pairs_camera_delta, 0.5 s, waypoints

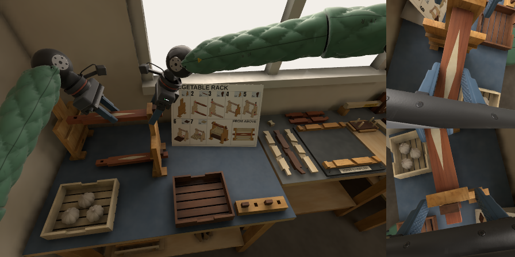R -142 -57 636, -52 65 56, -14 -71 69, 82. L -270 -46 618, 47 56 69, 15 71 -68, 37. Camera 711, 2 -69 -72

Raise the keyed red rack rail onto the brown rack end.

R: position x=-9 y=+7 z=+5 rotation rx=+0.1 ry=+0.0 rz=+0.1 | L: position x=+0 y=+0 z=+0 rotation rx=+0.0 ry=-0.4 rz=+0.1 grip=-37
